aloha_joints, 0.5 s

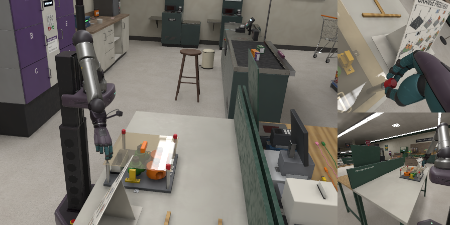R joints 80 44 15 97 -33 4 19, 297 -522 162, 0 1 -100, 50 -86 -1, 14, tips 15 31 124, 24 60 125, 7 60 125, -10 43 55, -22 42 51. Torso joints 829. Base. Camera 722 -1766 964, -10 91 -40, 99 13 4
[1.396, 0.769, 0.255, 1.697, -0.577, 0.073, 0.339, 0.14, 0.015, 0.031, 0.124, 0.024, 0.060, 0.125, 0.007, 0.060, 0.125, -0.010, 0.043, 0.055, -0.022, 0.042, 0.051, 0.829, 0.000, 0.000, 0.000]

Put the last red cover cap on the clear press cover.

[1.408, 0.807, 0.263, 1.685, -0.577, 0.058, 0.332, 0.00, 0.017, 0.047, 0.119, 0.022, 0.051, 0.122, 0.006, 0.052, 0.121, -0.010, 0.043, 0.056, -0.021, 0.042, 0.051, 0.829, 0.000, 0.000, 0.000]
